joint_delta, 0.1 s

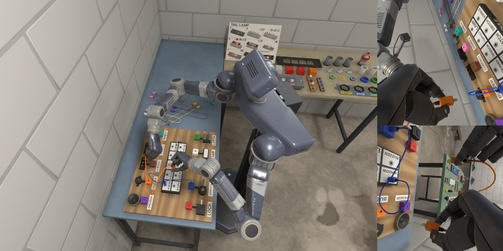R joints 39 74 -75 93 89 -55 -79, 555 -35 236, 66 18 -72, -33 94 -6, 2, tips 16 34 124, 16 57 125, 7 45 63, -10 43 56, -22 42 51. L joints 53 55 -71 127 60 -67 -53, 447 63 254, 74 -8 -67, 10 99 0, 2, tips 15 -34 124, 16 -57 125, 6 -45 62, -10 -43 56, -22 -42 51. Torso joints 648. Base. Camera 535 610 1289, -18 -59 -79, -96 29 0

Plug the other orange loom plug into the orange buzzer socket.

R500500500500500500500498t502518494i503483493r500500500l501499500 L501494491507477502507498t502482494i503517493m500500500r500500500l501501501 B500500500
